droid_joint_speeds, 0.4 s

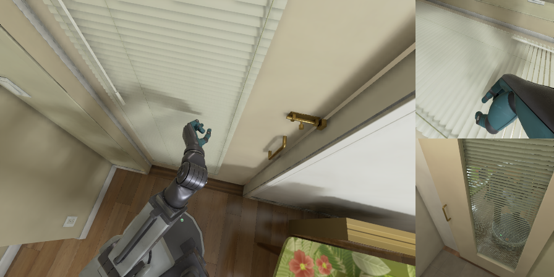R joints 78 131 5 42 -74 -115, 275 -500 1165, 25 -90 -36, 95 31 -10, 7, tips 15 29 122, 15 66 123, 6 36 86, -8 31 78, -18 32 70. Torso joints 446. Camera 9 -308 1787, 33 -26 -91, -54 -84 5

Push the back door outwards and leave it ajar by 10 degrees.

[0.52, -0.28, 0.062, 0.79, 0.09, -0.77, 0.92, 0.000, 0.000, 0.000, 0.000, 0.000, 0.000, 0.000, 0.000, 0.000, 0.000, 0.000, 0.000, 0.000, 0.000, 0.000, 0.000]
